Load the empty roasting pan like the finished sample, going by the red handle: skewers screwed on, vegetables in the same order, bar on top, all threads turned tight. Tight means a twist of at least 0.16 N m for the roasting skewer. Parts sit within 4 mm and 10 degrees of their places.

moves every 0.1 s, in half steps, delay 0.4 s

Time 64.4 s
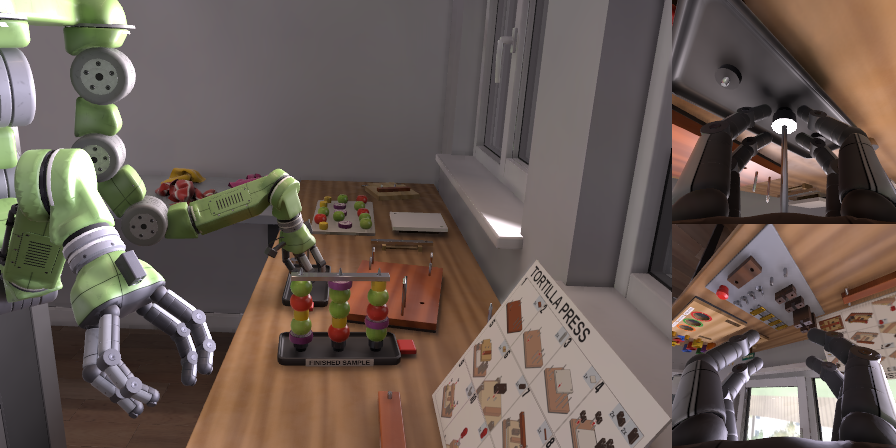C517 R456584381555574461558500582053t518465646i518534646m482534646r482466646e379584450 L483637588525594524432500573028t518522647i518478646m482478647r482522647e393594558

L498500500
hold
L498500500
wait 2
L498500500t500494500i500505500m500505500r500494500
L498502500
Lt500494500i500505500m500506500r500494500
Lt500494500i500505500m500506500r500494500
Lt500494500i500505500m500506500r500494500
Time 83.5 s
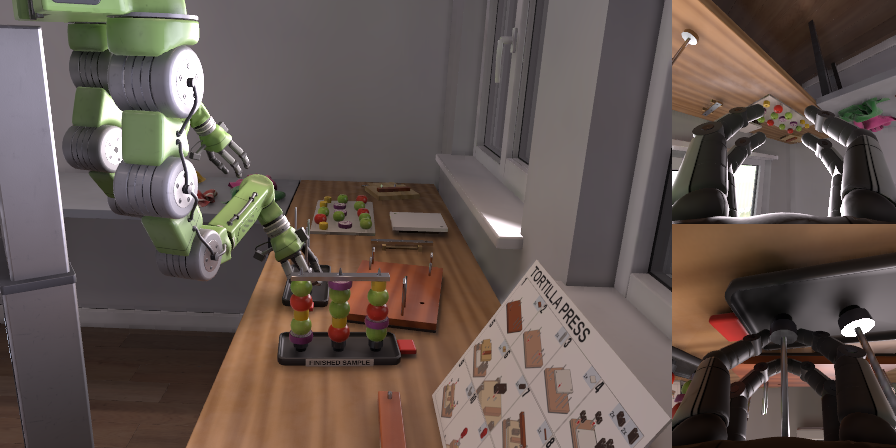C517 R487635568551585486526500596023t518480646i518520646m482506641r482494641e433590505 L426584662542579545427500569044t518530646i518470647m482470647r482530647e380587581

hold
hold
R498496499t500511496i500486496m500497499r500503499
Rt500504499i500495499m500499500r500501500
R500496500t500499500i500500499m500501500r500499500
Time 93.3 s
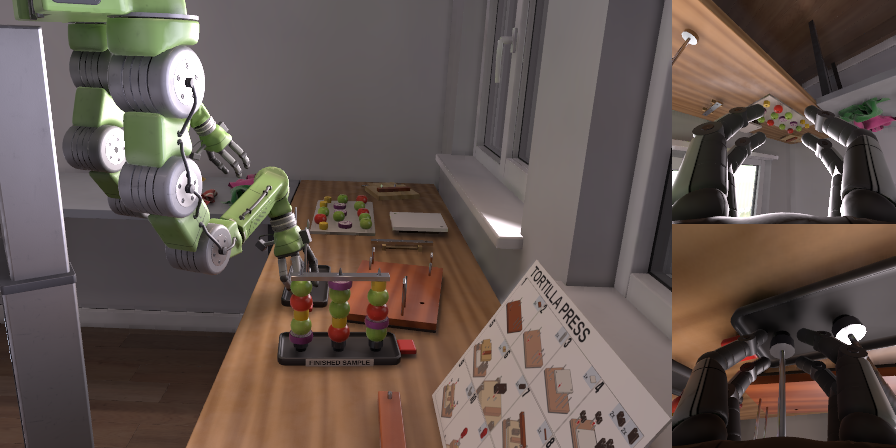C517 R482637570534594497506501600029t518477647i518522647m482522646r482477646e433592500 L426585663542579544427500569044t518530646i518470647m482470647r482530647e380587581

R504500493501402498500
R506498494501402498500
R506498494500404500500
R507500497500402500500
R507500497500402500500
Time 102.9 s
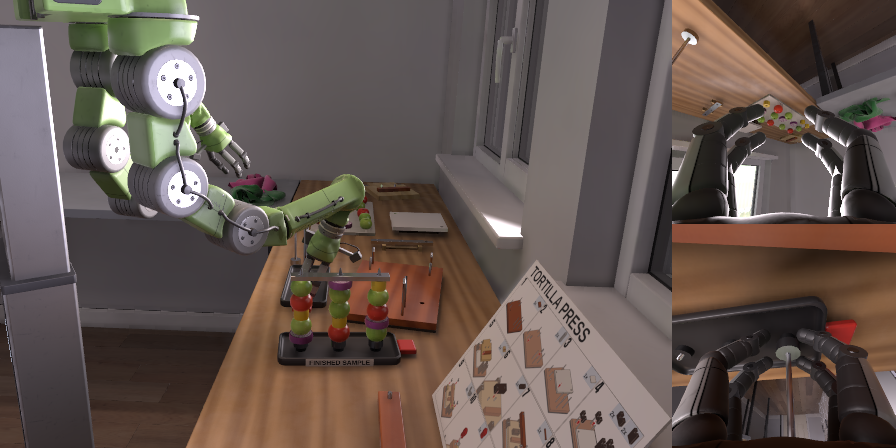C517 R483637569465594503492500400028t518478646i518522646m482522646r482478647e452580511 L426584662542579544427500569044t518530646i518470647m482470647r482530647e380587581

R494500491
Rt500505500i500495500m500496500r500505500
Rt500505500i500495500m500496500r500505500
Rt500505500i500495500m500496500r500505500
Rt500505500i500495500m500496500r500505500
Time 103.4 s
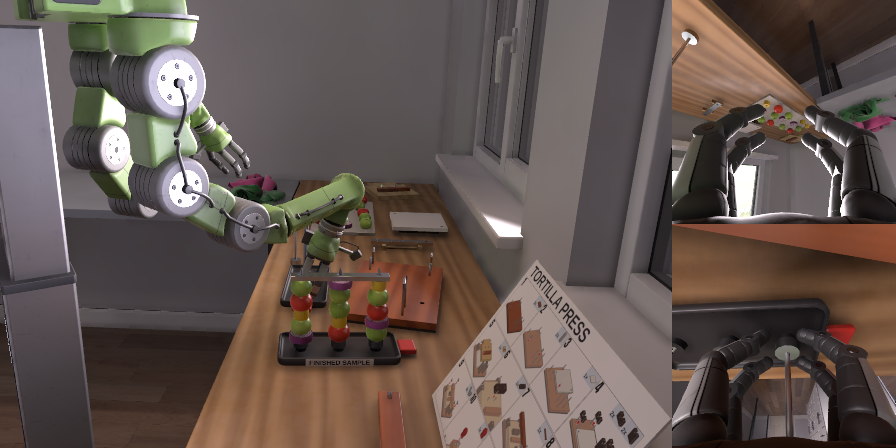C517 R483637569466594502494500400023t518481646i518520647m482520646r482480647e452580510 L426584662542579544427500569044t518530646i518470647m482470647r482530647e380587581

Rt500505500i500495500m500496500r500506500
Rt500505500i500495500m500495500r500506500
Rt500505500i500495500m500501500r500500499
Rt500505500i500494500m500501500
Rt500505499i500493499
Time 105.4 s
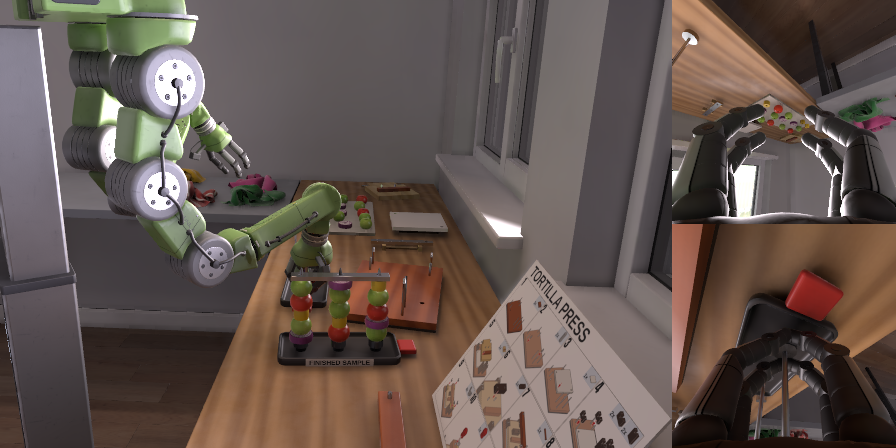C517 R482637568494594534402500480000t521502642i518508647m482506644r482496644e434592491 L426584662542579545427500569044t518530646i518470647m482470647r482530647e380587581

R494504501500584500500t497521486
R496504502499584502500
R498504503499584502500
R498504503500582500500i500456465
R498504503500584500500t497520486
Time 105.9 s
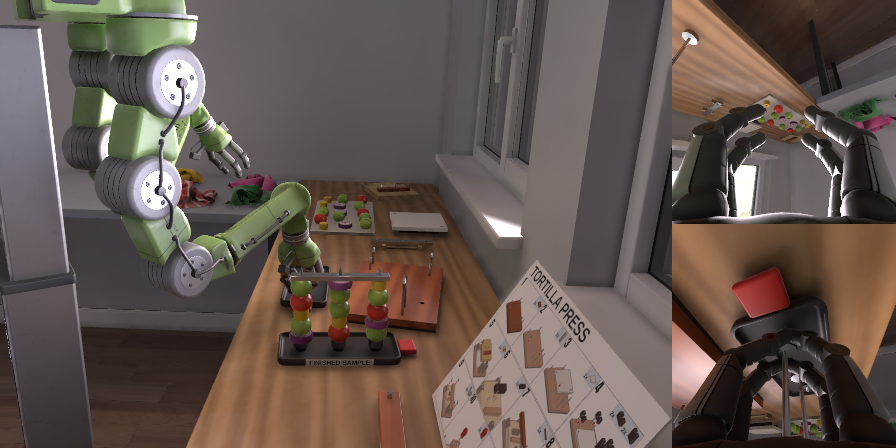C517 R482637568517594530412500548000t521503641i518509647m482506644r482496644e429594486 L426584662542579545427500569044t518530646i518470647m482470647r482530647e380587581

R500504504500584500500
R500504504500584500500
R501504506500584500500
R502504504500584500500
R502504504500582500500
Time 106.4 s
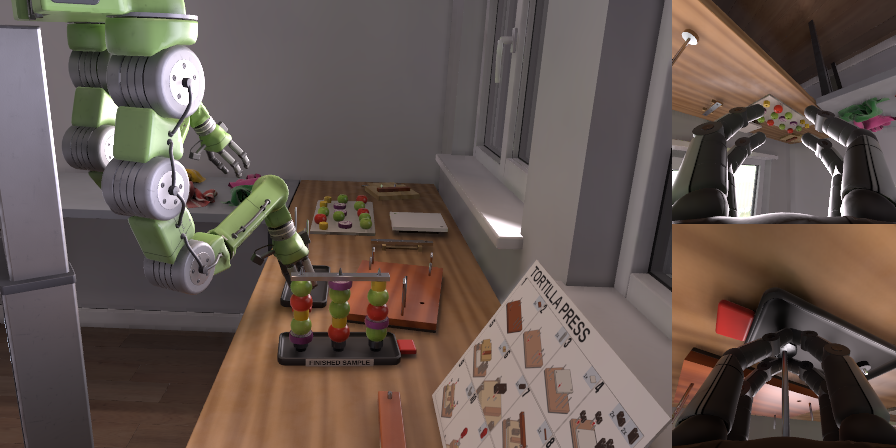C517 R482637568533594507478500598000t521503641i518509647m482506644r482496644e431593494 L426584662542579545427500569044t518530646i518470647m482470647r482530647e380587581

R502504504500568500500
R503504502500550500500
R502504501500528500500
hold
hold
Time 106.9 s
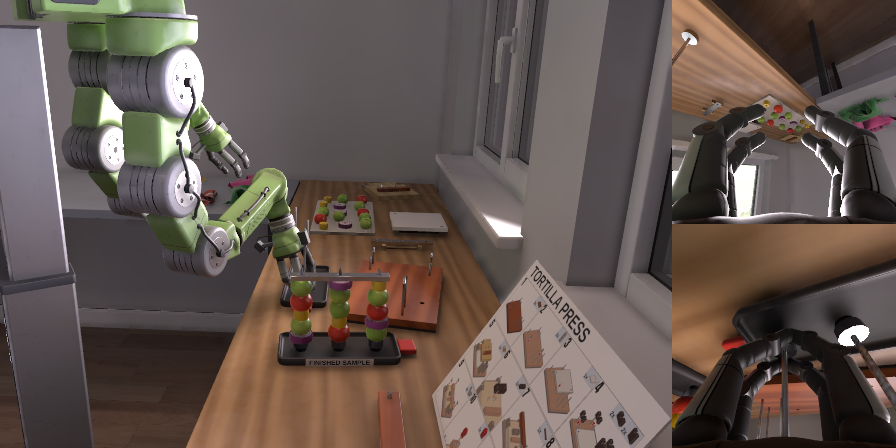C517 R482637568531594485544500590000t521503641i518509647m482505644r482496644e436590508 L426584662542579545427500569044t518530646i518470647m482470647r482530647e380587581

Rt497519487i500457466m500465474r500537472
R501502498t498510493i500467477m500475484r500526482
Rt498491502i500492493m500497497r500503497
Rt498477506i500511499m500514503r500484503
Rt498477506i500513500m500516503r500483503
Rt498478506m500514503r500482503
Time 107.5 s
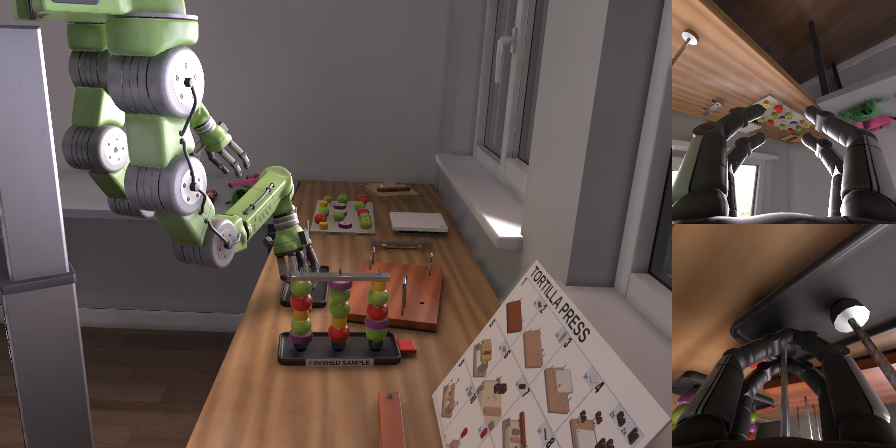C517 R482637569528594480559500581000t521502641i518509647m482505644r482496644e437589510 L426584662542579545427500569044t518530646i518470647m482470647r482530647e380587581

R495502490499494502500t497479506r500484502
R495500490500484500500t497477506i500507501r500483503
R498498496500466500500t498489502i500504500r500491501
R497498498500448500500t500502500i500501500r500501500
R496500495500426500500t501506499r500505500
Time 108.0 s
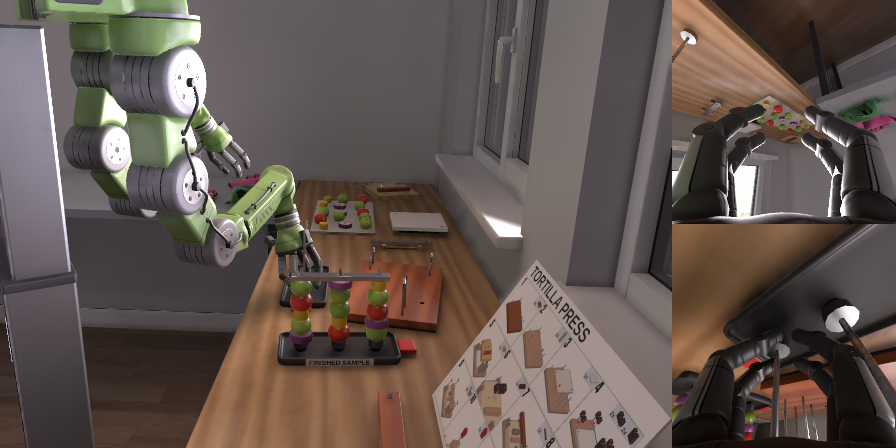C517 R482637569528594480558500582021t519482645i518519646m482521646r482481646e437589510 L426585663542579544427500569044t518530646i518470647m482470647r482530647e380587581

R495500492500410500500r500505500
R498498492500404500500t500503500
R501498491502402501500
R502500489502402501500t500501500
R504500490501402498500
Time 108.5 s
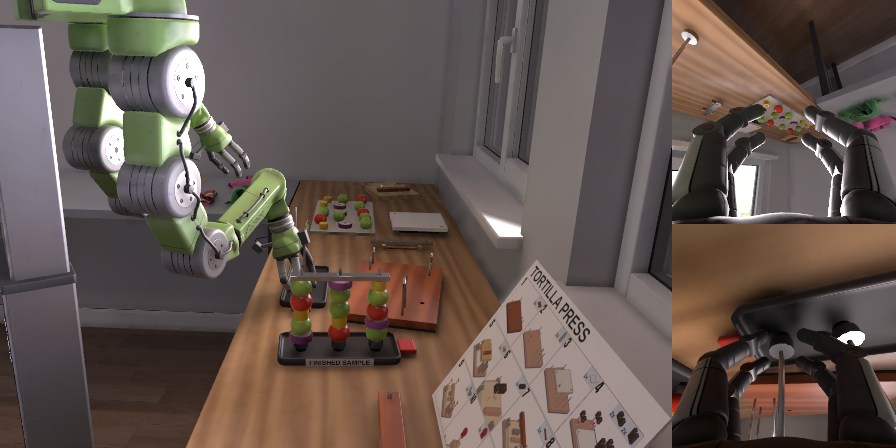C517 R481637568534594498505501600030t518477647i518522647m482522646r482476647e433592499 L427585663542579544427500569044t518530646i518470647m482470647r482530647e380587581

R504500493501402498500
R506498494500402500500
R506498494500400500500
R505500496500400500500
R507500497501402498500
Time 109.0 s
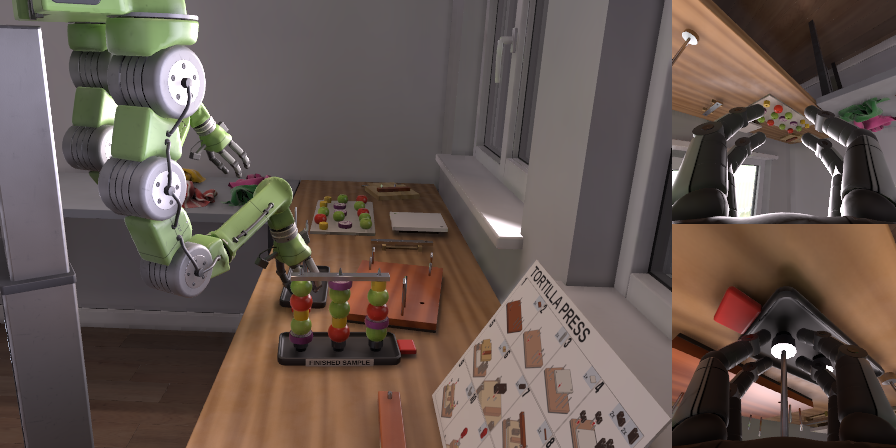C517 R481637567522594526424500565028t518478647i518522647m482522646r482478647e429594487 L427584662542579544427500569044t518530646i518470647m482470647r482530647e380587581

R507498500501400498500
R507498500500400500500
R506498501500400500500
R505500503500402500500
R504500505500400500500
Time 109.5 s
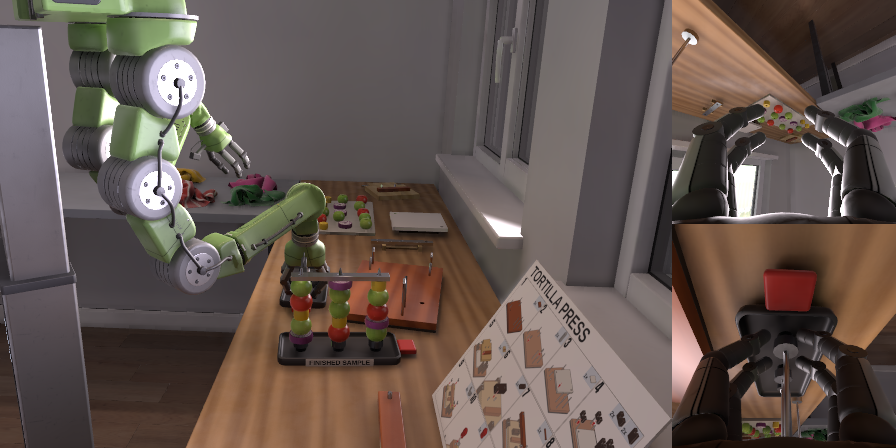C517 R483637567493594533402500478028t518478647i518522647m482522646r482478647e434592492 L427584662542579545427500569044t518530646i518470647m482470647r482530647e380587581

R501498506501400498500
R500496504501404498500
R496498502500420500500e528458543 Le500502500
R494498501500440500500
R497498501501466498500
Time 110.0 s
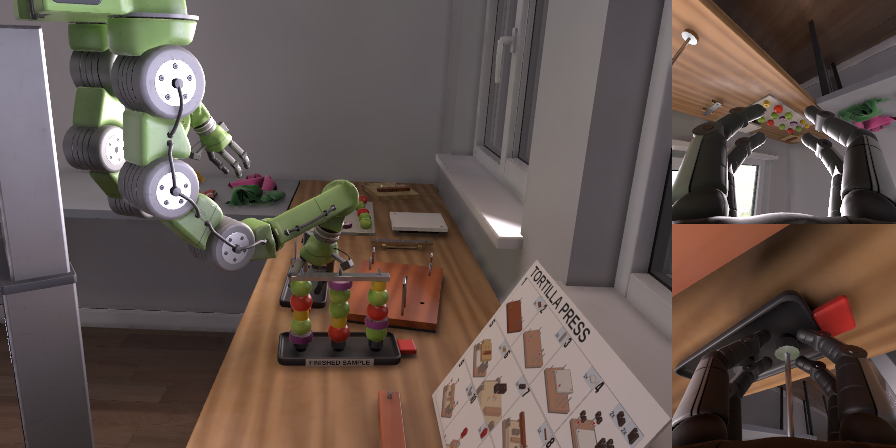C517 R483637568467594511467500406028t518478647i518522647m482522646r482478647e448585505 L427584662542579545427500569044t518530646i518470647m482470647r482530647e380587581

hold
hold
hold
R499502494t500503500i500497500m500498500r500503500
R497504493502498501500t500505500i500495500m500495500r500505500
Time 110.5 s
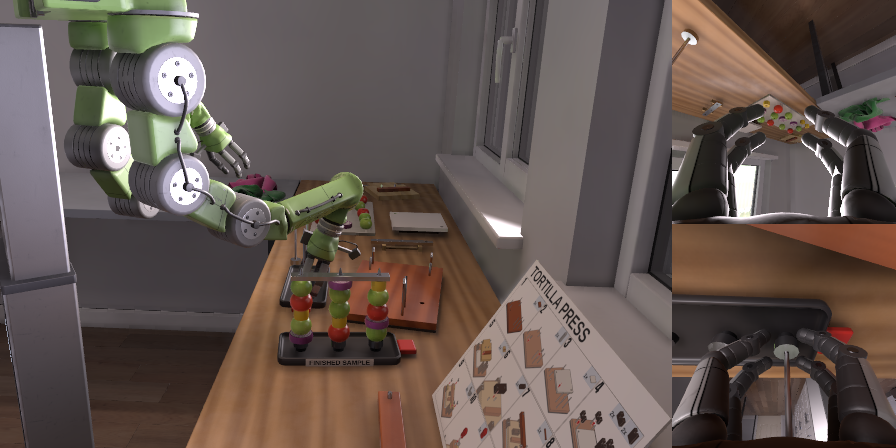C517 R483637569466594498504500400028t518478647i518522647m482522646r482478647e452578512 L426585662542579544427500569044t518530646i518470647m482470647r482530647e380587581

Rt500505500i500495500r500505500
R498500496500500500500t500505500i500495500m500495500r500505500
Rt500505500i500495500m500495500r500505500
Rt500505500i500495500m500495500r500505500
Rt500505500i500495500m500495500r500505500
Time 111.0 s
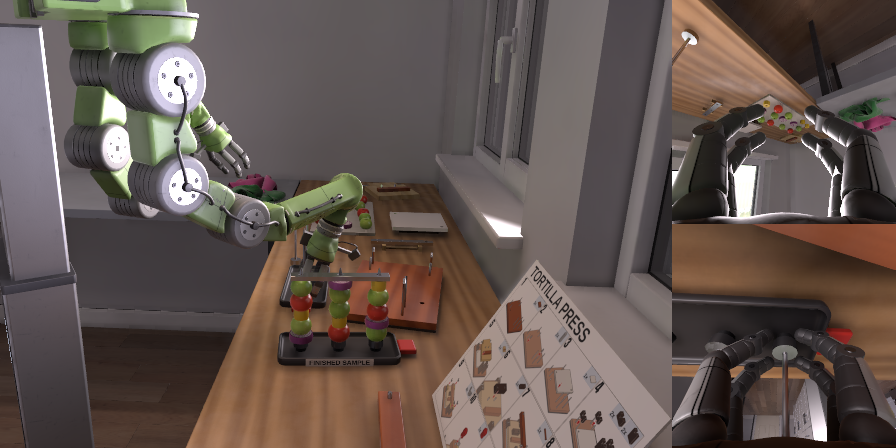C517 R482638568465594499505500400019t518483647i518518647m482518646r482482647e452579511 L426584662542579544427500569044t518530646i518470647m482470647r482530647e380587581

Rt500501500i500495500m500495500r500506500
Ri500495500m500500499r500501500
Rt500508497i500491496m500490496r500510496
Rt500521490i500474486m500473486r500527485
R499498497500502500500t500531481i500461472m500460473r500540471
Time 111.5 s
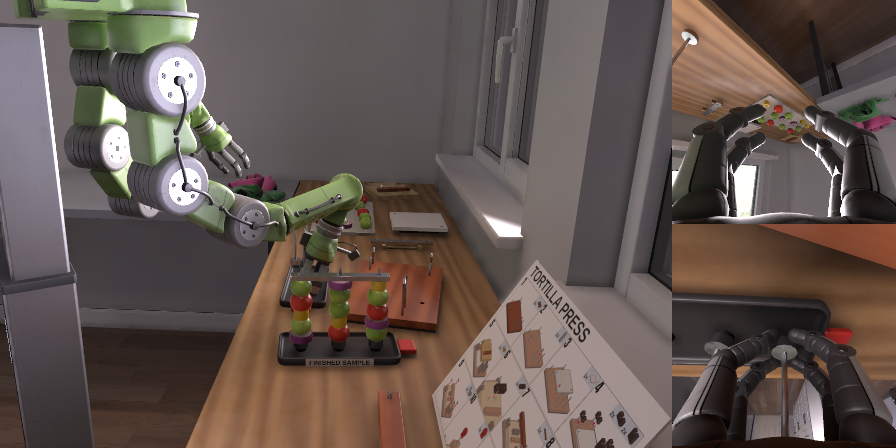C517 R482638568466594499504500400008t518488647i518512647m482513647r482488648e452579511 L426584662542579544427500569044t518530646i518470647m482470647r482530647e380587581

R499500497500516500500t499531479i500459469m500460471r500540470
R499502497500534500500t499527481
R500502496501556498500t499527482
R499504494499574497500i500461470
R499504494498584499500
R497504493498586499500
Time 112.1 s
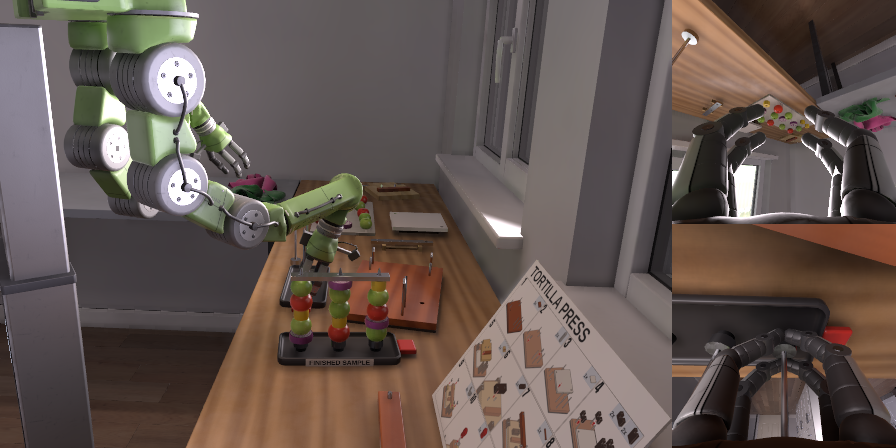C517 R482637568465594503492500400000t520495644i518507645m482505643r482495643e451580510 L427584662542579544427500569044t518530646i518470647m482470647r482530647e380587581

R496504495498586499500
R498504496498586499500t497521485i500461469m500464473r500537473
R497504498498588499500
R495504497498588499500
R497504498497586501500t497495505i500502502m500502504r500499504
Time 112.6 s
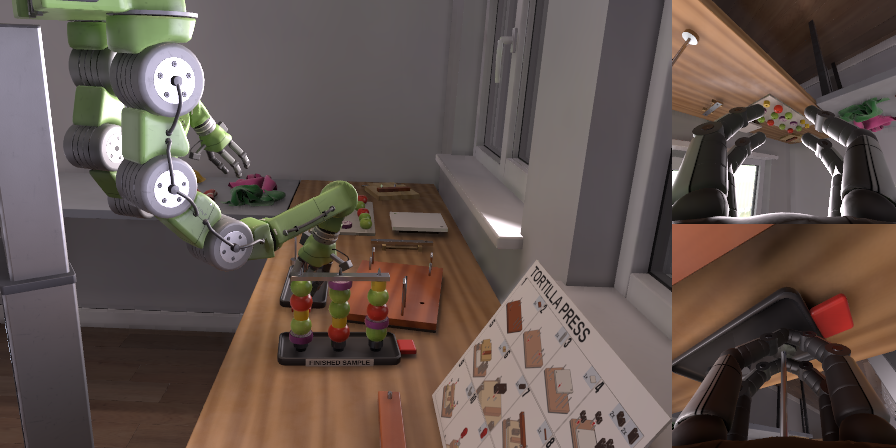C517 R482638567474594524432500426000t521501642i518507645m482505643r482495643e442588498 L426584662542579545427500569044t518530646i518470647m482470647r482530647e380587581

R496504500497586501500i500502501
R496504500497586501500m500500503r500500503
R496508502499586502500m500497501r500501501
R498510503499586502500t498508495i500479490m500483491r500517491
R498510503499586502500t497520487i500463477m500467477r500532478
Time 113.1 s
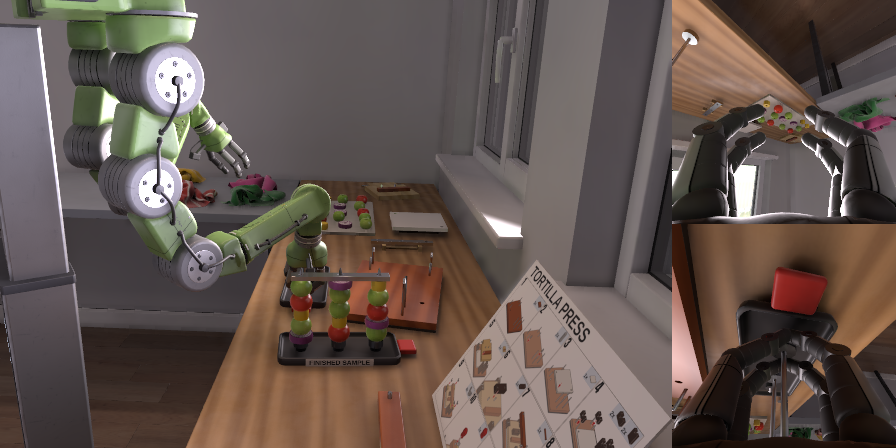C517 R482637567499594535400500497000t521501643i518508647m482506645r482495645e431592488 L426584662542579545427500569044t518530646i518470647m482470647r482530647e380587581

R499510502499586502500t497527480i500455465m500458466r500541466
R501510503498586499500
R501510503498586499500m500460469
R501510503499586502500
R502510504499586502500
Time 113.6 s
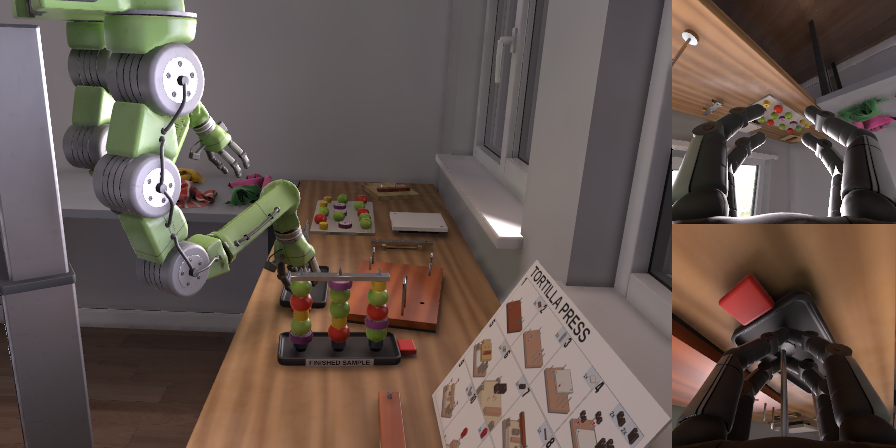C517 R481637567523594525428499569000t521500644i518510647m482505645r482496646e429593487 L426584662542579545427500569044t518530646i518470647m482470647r482530647e380587581

R503510502499586502500
R503510502500586500500
R503510502500584500500
R504510500499570502500
R503510499499552502500
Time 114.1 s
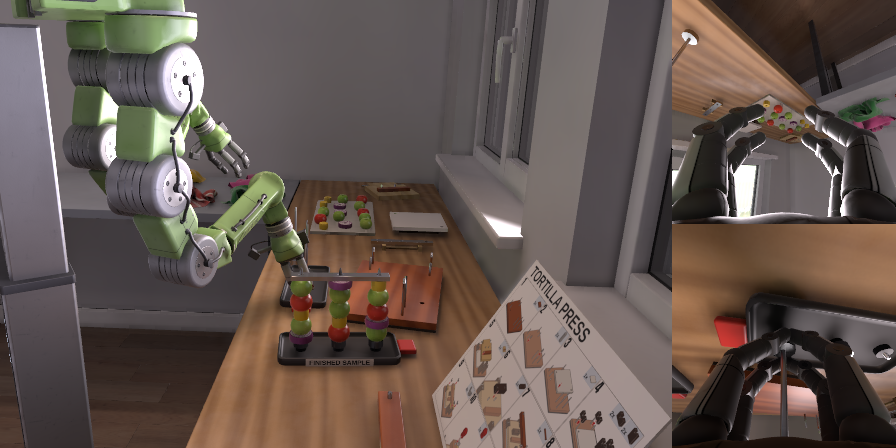C517 R481637568534594500499500600000t521501644i518510647m482505645r482496646e433591499 L426584662542579545427500569044t518530646i518470647m482470647r482530647e380587581

R502510497500530500500
hold
hold
R502508497t498525482i500455466m500461470r500540468
R502506497t498515489i500466477m500472480r500529479
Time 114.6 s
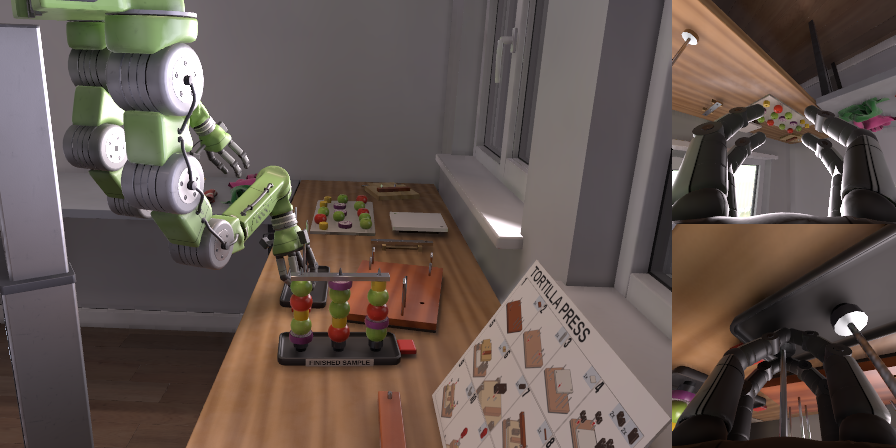C517 R481637568528594480557500582000t521501644i518510647m482505645r482496646e437589509 L426584662542579545427500569044t518530646i518470647m482470647r482530647e380587581

Rt498494499i500491494m500496496r500504495
Rt498479503i500510500m500515502r500485501
Rt499479503i500513500m500517502r500484501
Rt499482504r500483503
R495502492502492501500t498489502i500507501r500484503
R496498495502482501500t499497500r500493501
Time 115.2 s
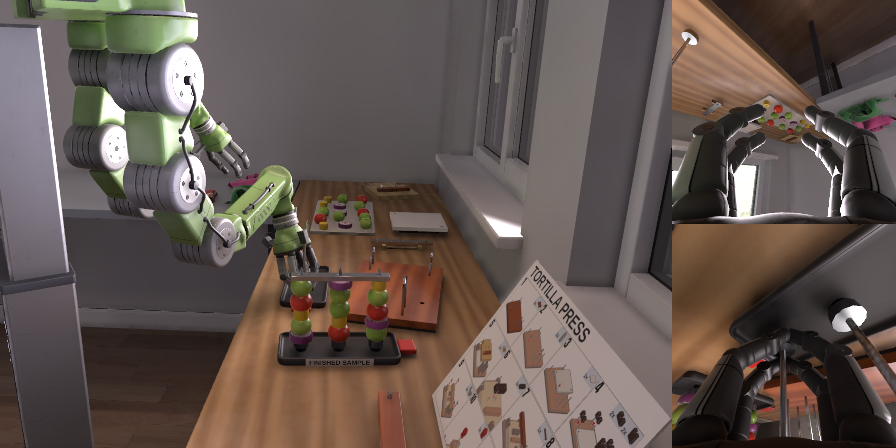C517 R482637569528594480559500581000t521497643i518509646m482506644r482494645e437589510 L426584662542579544427500569044t518530646i518470647m482470647r482530647e380587581

R497498498500466500500t499501499r500499500
R497498498500450500500t500503500r500502500
R494500494500426500500
R496500491500406500500
R497498489500398500500r500501500
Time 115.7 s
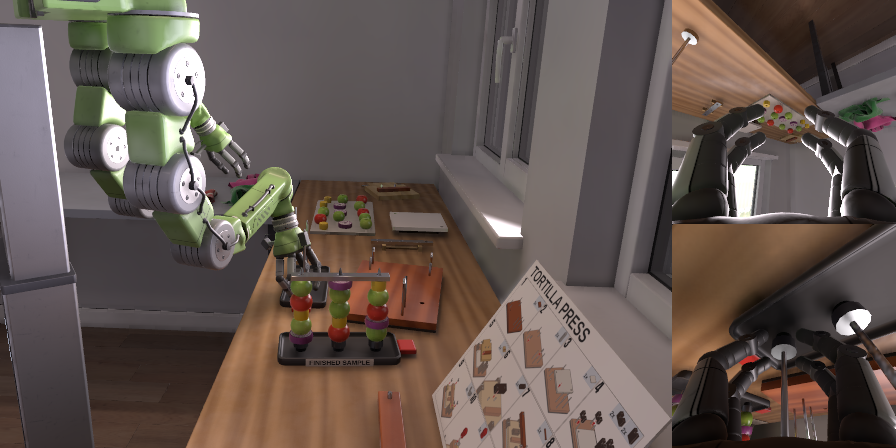C517 R481638568529594483551500586030t518476647i518522647m482521646r482475647e436590507 L426584662542579545427500569044t518530646i518470647m482470647r482530647e380587581

R500498488503396499500
R504500490503398499500
R505500491500398500500
R504500493500396500500
R506500494501396498500
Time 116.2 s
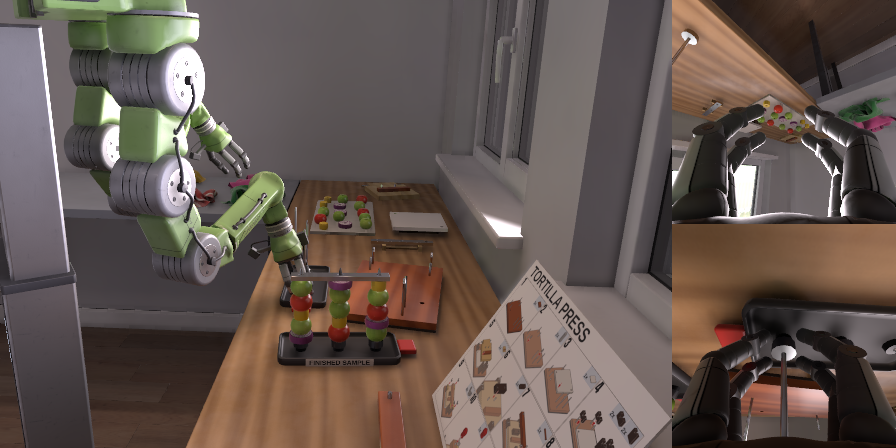C517 R481637568532594508475500597027t518478647i518522647m482522646r482478647e430593491 L426584662542579544427500569044t518530646i518470647m482470647r482530647e380587581

R507498497501396498500
R507500497500396500500
R507498497500396500500
R507498500501394498500
R508498503501394498500
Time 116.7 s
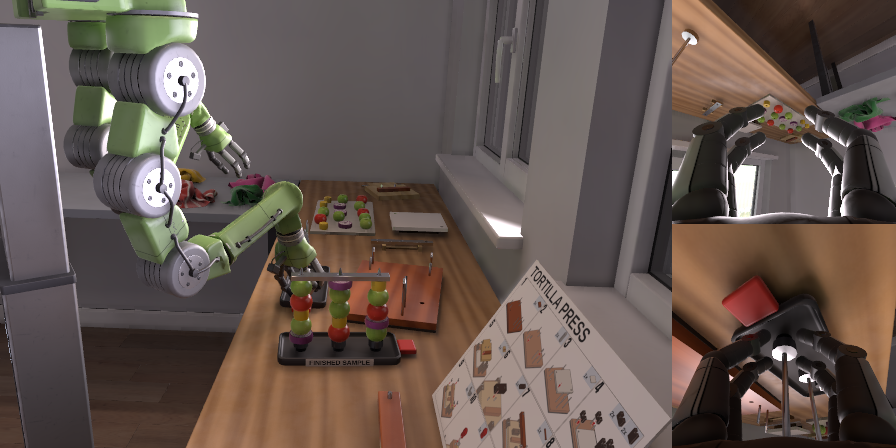C517 R482638567511594532406500534027t518478647i518522647m482522646r482478647e429592487 L427584662542579544427500569044t518530646i518470647m482470647r482530647e380587581

R505500503500396500500
R502498504500396500500
R501498506501400498500
R500498504501416498500
R496498502500436500500
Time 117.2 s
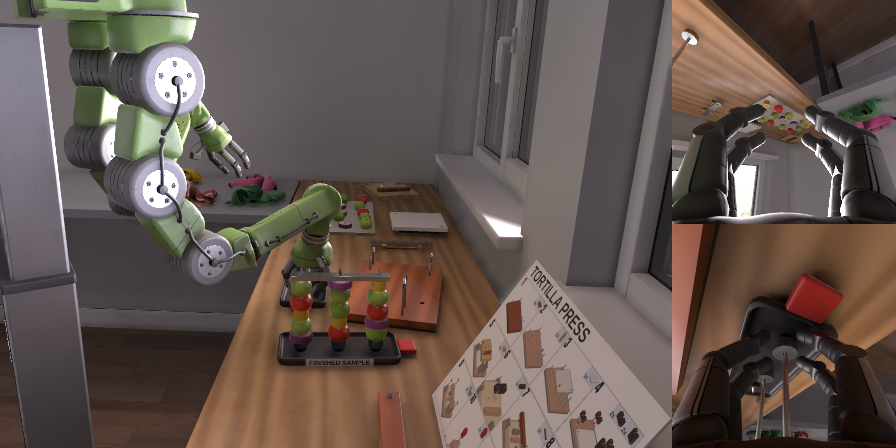C517 R483638567477594526425499434027t518478647i518522647m482522646r482478647e442588498 L427584662542579545427500569044t518530646i518470647m482470647r482530647e380587581

R496498500500464500500
hold
R499498497501498498500
hold
Rt500504500i500497500m500498500r500503500
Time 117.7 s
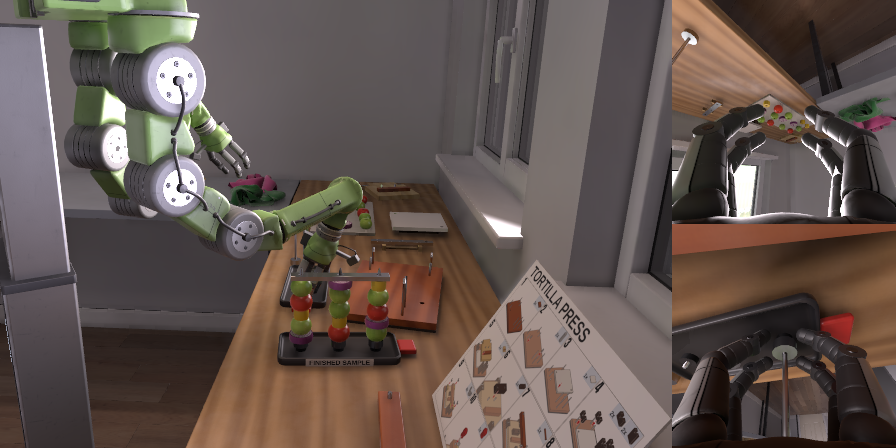C517 R482637568466594506481500402027t518478647i518522647m482522646r482478647e450581508 L427584662542579544427500569044t518530646i518470647m482470647r482530647e380587581

R500500500t500506500i500495500m500496500r500505500
R500502500t500506500i500495500m500496500r500505500
Rt500506500i500495500m500496500r500505500
Rt500506500i500495500m500496500r500505500
Rt500506500i500495500m500496501r500505500
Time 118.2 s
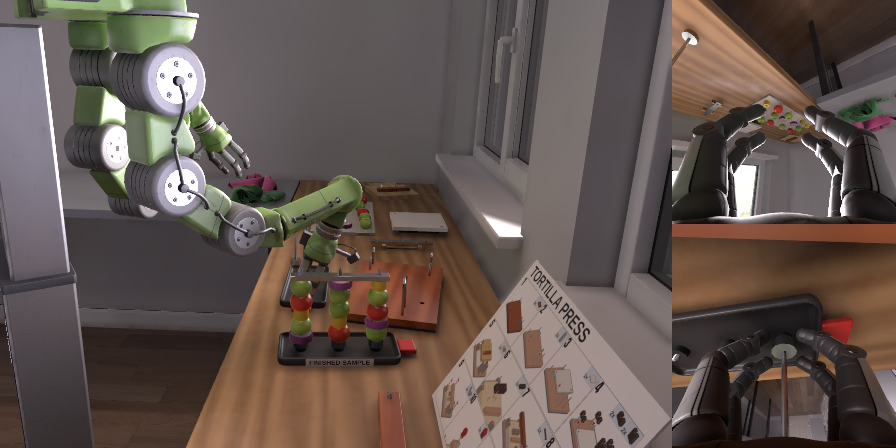C517 R482637568466594506483500401024t518480647i518521647m482521646r482479647e450581508 L426584662542579545427500569044t518530646i518470647m482470647r482530647e380587581

Rt500506500i500494500m500496501r500505500
Rt500501500i500499500m500495500r500505500
Rt500507497i500491496m500491496r500509496
Rt500519490i500473486m500474486r500526486
Rt500524486i500466480m500467480r500532480
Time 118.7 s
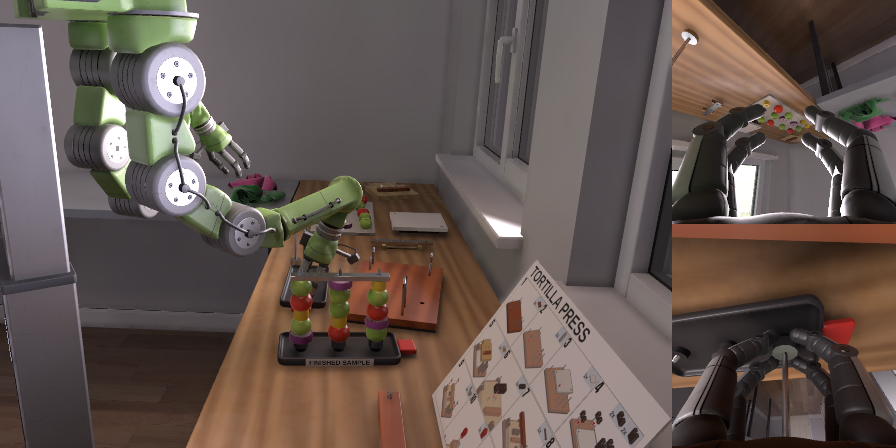C517 R482638568466594506483500401007t518490647i518514647m482515647r482487647e450582508 L426584662542579545427500569044t518530646i518470647m482470647r482530647e380587581

Rt500520488i500473484r500529482
R499500497500502500500t499522486i500466478m500471482r500528482
R499500497501516498500t499518489i500470482m500475486r500525485
R499502497501532498500
R498502496500554500500t498519488i500468480m500473484r500527484
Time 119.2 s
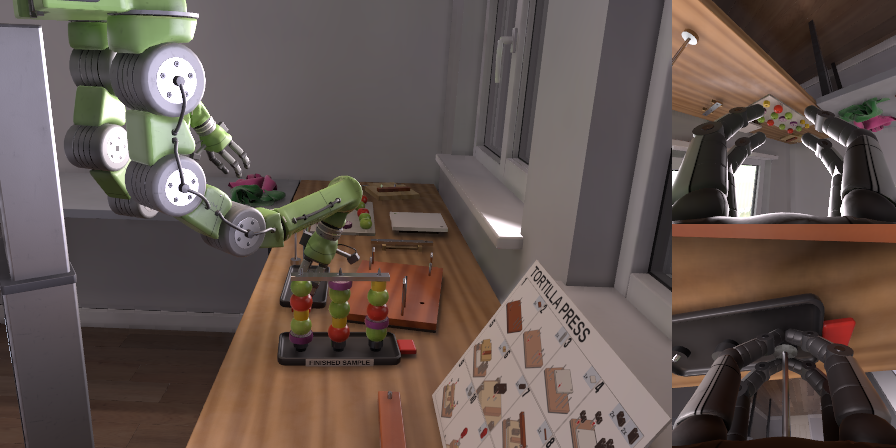C517 R482638568466594506483500401000t520497645i518509645m482506643r482496643e450582508 L426584662542579545427500569044t518530646i518470647m482470647r482530647e380587581

R498504496498572499500t498522486i500464476m500469480r500530480
R496504495498580499500t498525483i500461471m500466476r500534475
R496504495500582500500t498526482i500459469m500464474r500535474
R495504497500584500500
R495504497498584499500
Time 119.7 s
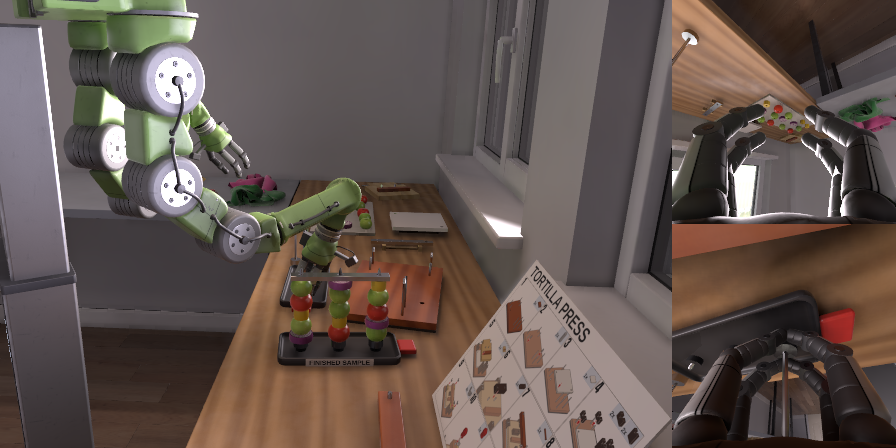C517 R482638568469594516454500411000t520498644i518509646m482506643r482496643e446586502 L426584662542579545427500569044t518530646i518470647m482470647r482530647e380587581

R494504499498582499500
R494504499497582501500t498496503i500499501m500504504r500495504
R493504500499582502500t498497503i500497501m500502504r500498504
R493504500499584502500m500501503
R493506503499584502500i500494500m500499502r500501502
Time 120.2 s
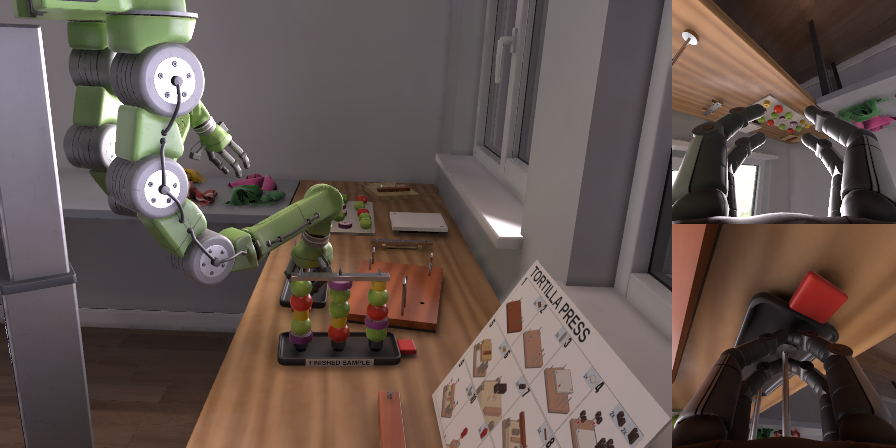C517 R482638567489594533406500467000t520498644i518509646m482506643r482496643e435591492 L426584662542579545427500569044t518530646i518470647m482470647r482530647e380587581

R494508506497582501500t499502499i500495498m500498500r500501500
R494508506499582502500t499515493i500477488m500482491r500518491
R497510505499582502500t499526484i500462474m500467478r500533478
R499508506499582502500t499532477i500454463m500460468r500541468
R499508506499584502500
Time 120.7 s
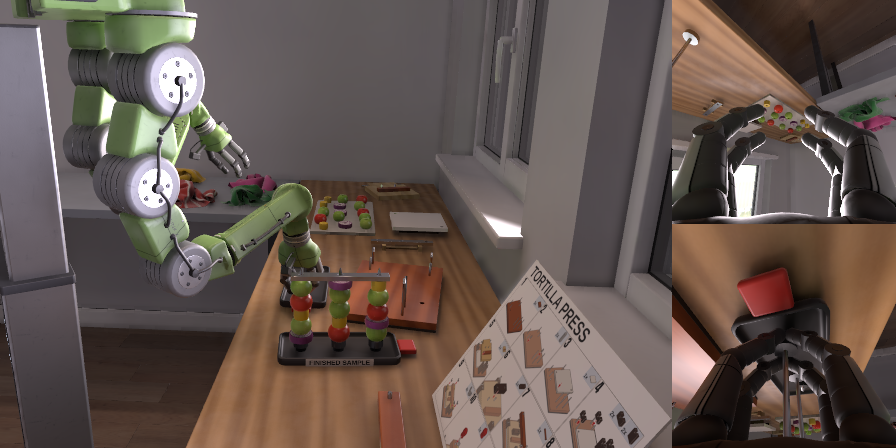C517 R482637567515594532409500542000t519495647i518509648m482507646r482495646e428593486 L426584662542579545427500569044t518530646i518470647m482470647r482530647e380587581

R499508506501584503500t498529479m500461469
R500508507500580504500
R501508506500566504500t497528480
R501508506501550503500r500540470
R502508504501528503500
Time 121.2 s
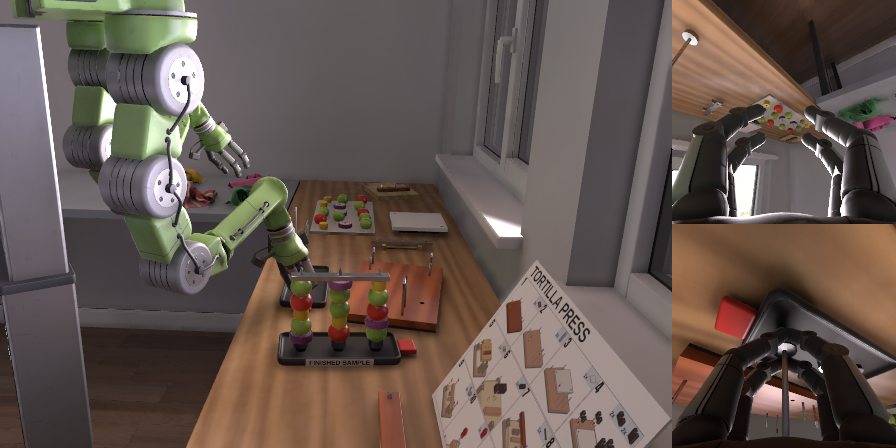C517 R481637567533593513463500593000t521499645i518508648m482505645r482495644e430593491 L426584662542579545427500569044t518530646i518470647m482470647r482530647e380587581

R502508501501510503500
hold
hold
R502508501501512503500
R503508502501526503500
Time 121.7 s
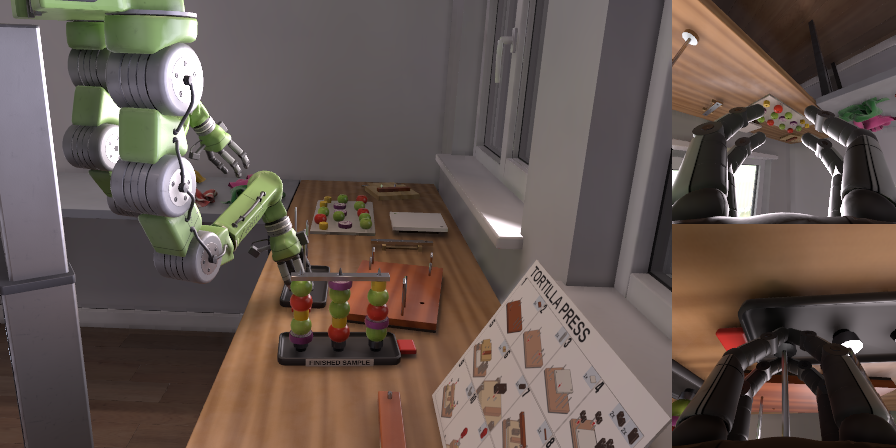C517 R481637568535594498508500600000t521499645i518508648m482505645r482495644e432592498 L426584662542579545427500569044t518530646i518470647m482470647r482530647e380587581

R502508504501530503500
R503508502501528503500
R502508501502518504500
R502508501
hold
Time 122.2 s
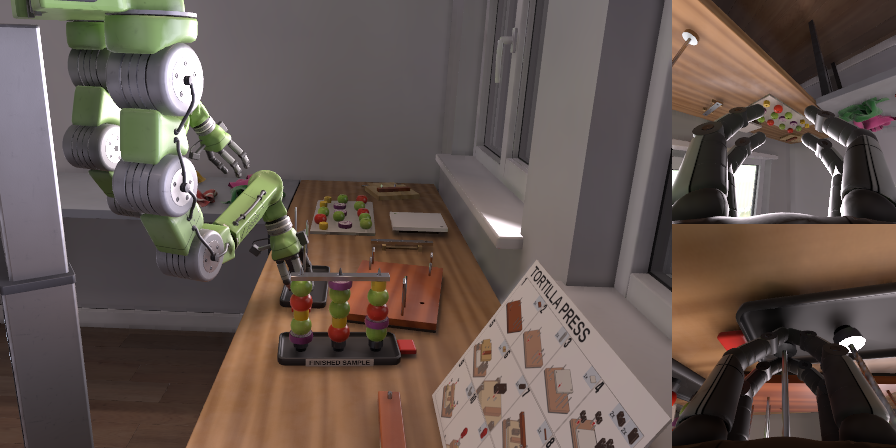C517 R481637568535593492522500597000t521499645i518508648m482505645r482495644e433591501 L426584662542579545427500569044t518530646i518470647m482470647r482530647e380587581

R502508501501500503500
hold
R502508501501502503500
R502508501502512504500
R503508502502524504500
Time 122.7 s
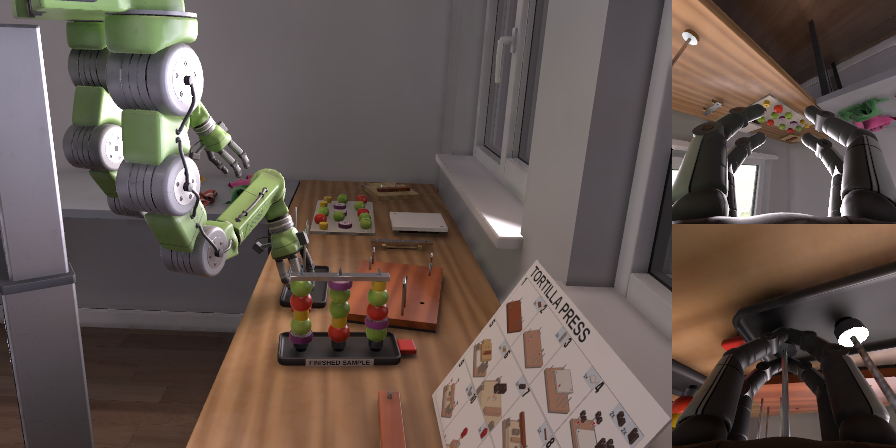C517 R481637568534594490530500595000t521499645i518508648m482505645r482495644e434591503 L426584662542579545427500569044t518530646i518470647m482470647r482530647e380587581

R503508502501530503500
R503508502502528501500
R502508501503518502500
hold
hold
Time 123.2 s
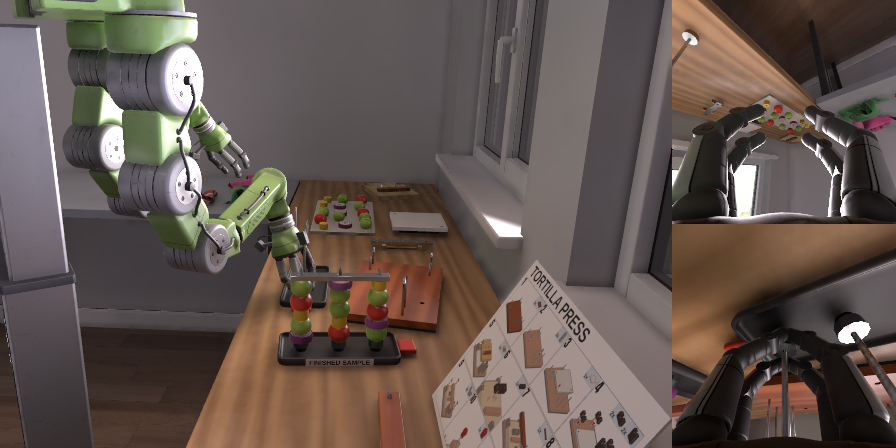C517 R481637568532594485544500590000t521499645i518508648m482505645r482495644e435590506 L426584662542579545427500569044t518530646i518470647m482470647r482530647e380587581

hold
R502506501t498524482i500459468m500465474r500536474
Rt498507493i500478485m500483489r500517489
Rt498487500i500504497m500508500r500493500
Rt499480502i500514499m500518502r500484502
Rt499482503i500517500r500482504
R498502496501500503500t499487502i500515501m500513503r500481504
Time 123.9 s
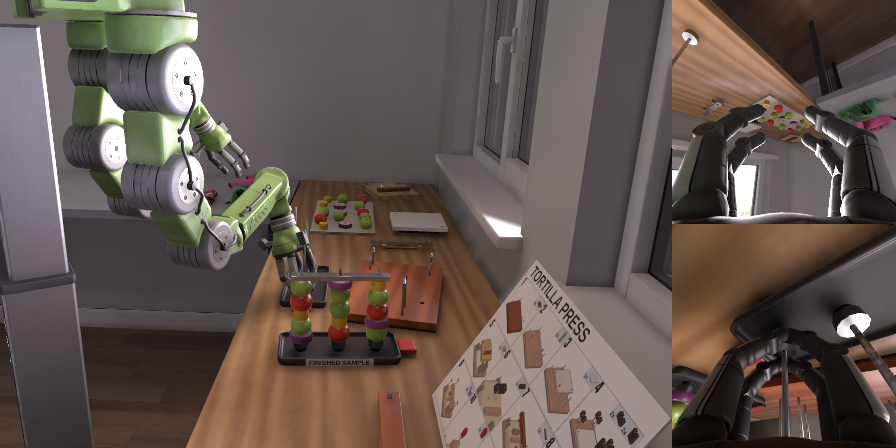C517 R481637568531594482551500586000t521497644i518508647m482504644r482494644e436589508 L426584662542579545427500569044t518530646i518470647m482470647r482530647e380587581

R496500495501494503500t499496501i500505501m500505501r500484504
R498496496502484501500t499500500r500497500
R496498495500466500500i500498501r500503500
R496498495501448498500i500498500r500505499
R494498494501428498500
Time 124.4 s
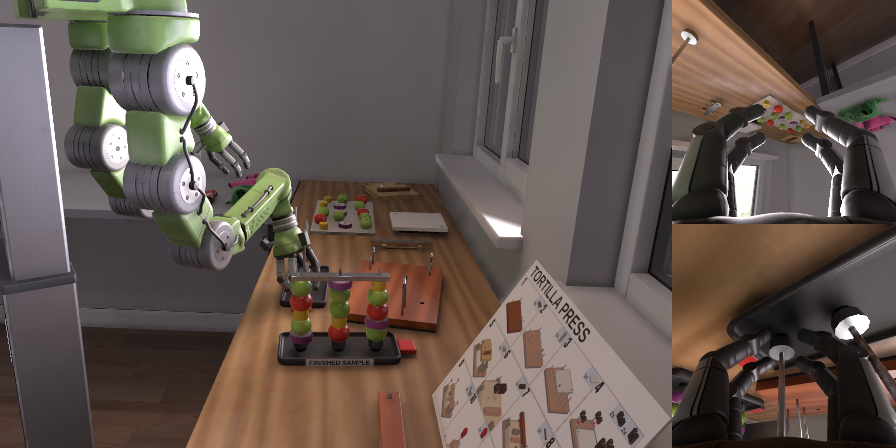C517 R482638569530594483549500587032t519476647i518524646m482522647r482474647e436590507 L427584663542579544427500569044t518530646i518470647m482470647r482530647e380587581

R496500491500412500500
R501500491500404500500r500501500
R503498492500406500500
R503498495501422498500
R505500496501442498500
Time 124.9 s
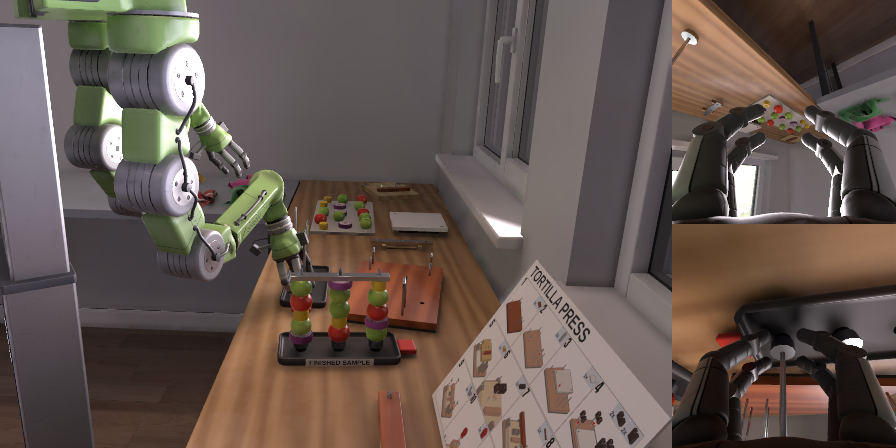C517 R481638568534594501496500600028t518478647i518522647m482522647r482477647e432592496 L426584662542579544427500569044t518530646i518470647m482470647r482530647e380587581

R504500498500468500500
R501500498500488500500
R498500499
hold
Rt500503500i500497500m500497500r500503500
